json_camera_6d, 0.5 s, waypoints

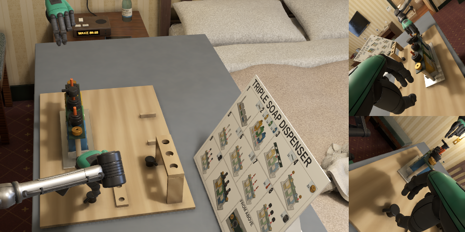R -205 169 1223, -6 65 76, -49 -68 54, 36, tips 15 21 124, 24 72 125, 6 72 125, -10 40 66, -21 39 59. L -356 -238 1557, 14 93 35, -37 -28 89, 20, tips 15 -29 124, 24 -64 126, 6 -64 126, -10 -40 66, -22 -39 60. Base. Camera 902, 4 -82 -56
{"right": {"position": [-0.205, 0.169, 1.223], "rotation": [-0.872, 0.334, -0.358, -0.486, -0.685, 0.543], "gripper": 0.036, "thumb": [0.015, 0.021, 0.124], "index": [0.024, 0.072, 0.125], "middle": [0.006, 0.072, 0.125], "ring": [-0.010, 0.040, 0.066], "little": [-0.021, 0.039, 0.059]}, "left": {"position": [-0.356, -0.238, 1.557], "rotation": [-0.918, 0.251, -0.308, -0.373, -0.276, 0.886], "gripper": 0.020, "thumb": [0.015, -0.029, 0.124], "index": [0.024, -0.064, 0.126], "middle": [0.006, -0.064, 0.126], "ring": [-0.010, -0.040, 0.066], "little": [-0.022, -0.039, 0.060]}, "base": [0.000, 0.000, 0.000]}

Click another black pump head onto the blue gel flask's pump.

{"right": {"position": [-0.204, 0.172, 1.222], "rotation": [-0.737, 0.355, -0.575, -0.642, -0.635, 0.430], "gripper": 0.036, "thumb": [0.015, 0.021, 0.124], "index": [0.024, 0.072, 0.125], "middle": [0.006, 0.072, 0.125], "ring": [-0.010, 0.040, 0.066], "little": [-0.021, 0.039, 0.059]}, "left": {"position": [-0.356, -0.238, 1.557], "rotation": [-0.918, 0.250, -0.308, -0.373, -0.275, 0.886], "gripper": 0.021, "thumb": [0.014, -0.029, 0.125], "index": [0.024, -0.064, 0.126], "middle": [0.006, -0.064, 0.126], "ring": [-0.010, -0.040, 0.066], "little": [-0.021, -0.039, 0.059]}, "base": [0.000, 0.000, 0.000]}
